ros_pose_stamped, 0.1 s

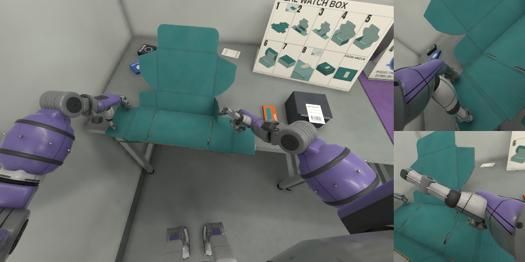R 373 -128 908, 3 75 -67, 99 -13 -9, 41, tips 123 19 41, 29 110 121, 5 40 64, -10 37 59. L 495 251 866, 1 0 -100, -90 43 -1, 86, tips 15 3 125, 21 -98 126, 4 -97 125, -12 -98 121. Base. Head -6 60. Camera 101 -7 1389, 50 -5 -87, -10 -99 0
right_pose: {position: {x: 0.3731, y: -0.1280, z: 0.9083}, orientation: {x: -0.698, y: -0.588, z: -0.278, w: 0.300}}
right_gripper: {position: 0.0410}
right_thumb: {thumb_x: 0.1232, thumb_y: 0.0187, thumb_z: 0.0413}
right_index: {index_x: 0.0288, index_y: 0.1097, index_z: 0.1215}
right_middle: {middle_x: 0.0052, middle_y: 0.0397, middle_z: 0.0641}
right_ring: {ring_x: -0.0097, ring_y: 0.0373, ring_z: 0.0591}
left_pose: {position: {x: 0.4949, y: 0.2515, z: 0.8664}, orientation: {x: -0.534, y: 0.846, z: -0.004, w: 0.006}}
left_gripper: {position: 0.0857}
left_thumb: {thumb_x: 0.0154, thumb_y: 0.0033, thumb_z: 0.1246}
left_index: {index_x: 0.0212, index_y: -0.0975, index_z: 0.1256}
left_middle: {middle_x: 0.0042, middle_y: -0.0973, middle_z: 0.1250}
left_ring: {ring_x: -0.0124, ring_y: -0.0976, ring_z: 0.1214}
base: {forward: 0.0000, left: 0.0000, turn_left: 0.000}
head: {pan: -0.101, tilt: 1.050}

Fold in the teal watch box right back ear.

right_pose: {position: {x: 0.3741, y: -0.1277, z: 0.9079}, orientation: {x: -0.698, y: -0.587, z: -0.277, w: 0.300}}
right_thumb: {thumb_x: 0.1235, thumb_y: 0.0189, thumb_z: 0.0418}
right_index: {index_x: 0.0288, index_y: 0.1105, index_z: 0.1210}
right_middle: {middle_x: 0.0052, middle_y: 0.0397, middle_z: 0.0640}
right_ring: {ring_x: -0.0097, ring_y: 0.0373, ring_z: 0.0590}
left_pose: {position: {x: 0.4919, y: 0.2516, z: 0.8556}, orientation: {x: -0.535, y: 0.845, z: -0.002, w: 0.002}}
left_gripper: {position: 0.0708}
left_thumb: {thumb_x: 0.0163, thumb_y: -0.0016, thumb_z: 0.1246}
left_index: {index_x: 0.0211, index_y: -0.0967, index_z: 0.1251}
left_middle: {middle_x: 0.0038, middle_y: -0.0951, middle_z: 0.1258}
left_ring: {ring_x: -0.0124, ring_y: -0.0974, ring_z: 0.1214}
